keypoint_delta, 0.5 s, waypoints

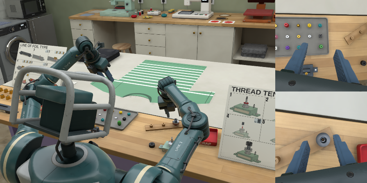R 134 690 1178, 19 91 37, 98 -15 -13, 45. L -172 505 1216, 33 89 33, 76 -4 -65, 50. Base. Camera 764, -2 43 90, 100 6 0

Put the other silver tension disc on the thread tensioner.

R503517501501499501501499501 L507502501495501506497495508 B500500500
